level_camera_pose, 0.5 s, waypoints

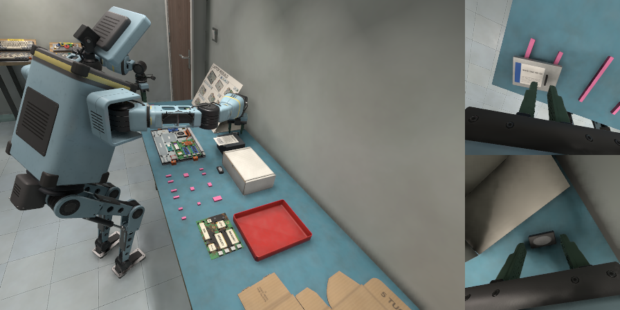R 81 686 1218, -1 99 16, 100 0 4, 59. L -528 643 1460, 0 100 0, 58 0 -81, 19. Base. Camera 713, 5 58 81, 100 -9 0
R520671554499599516600500504059 L368661615500600500558500419019 B500500500

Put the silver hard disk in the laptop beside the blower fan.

R521673555499599516600500504059
